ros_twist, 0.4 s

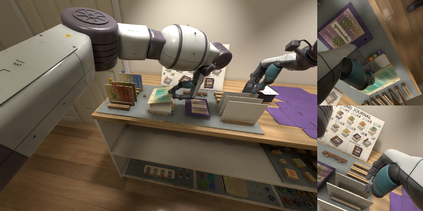R 795 -314 160, 5 18 -98, 100 -1 5, 13, tips 21 41 153, 30 74 154, 6 74 155. L 789 44 96, 1 94 -34, -3 34 94, 0, tips 21 -48 153, 30 -66 155, 6 -67 154. Base. Camera 265 17 413, 78 15 -61, 18 -98 0

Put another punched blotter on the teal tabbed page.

right_twist: {linear: {x: -0.001, y: 0.049, z: -0.048}, angular: {x: -0.01, y: 0.00, z: 0.00}}
right_gripper: {position: 0.013}
right_thumb: {thumb_x: 0.000, thumb_y: 0.000, thumb_z: 0.000}
right_index: {index_x: 0.000, index_y: 0.000, index_z: 0.000}
right_middle: {middle_x: 0.000, middle_y: 0.000, middle_z: 0.000}
left_twist: {linear: {x: 0.002, y: 0.000, z: -0.015}, angular: {x: 0.00, y: 0.00, z: 0.00}}
left_gripper: {position: 0.000}
left_thumb: {thumb_x: 0.000, thumb_y: 0.000, thumb_z: 0.000}
left_index: {index_x: 0.000, index_y: 0.000, index_z: 0.000}
left_middle: {middle_x: 0.000, middle_y: 0.000, middle_z: 0.000}
cmd_vel: {linear: {x: 0.000, y: 0.000}, angular: {z: 0.000}}
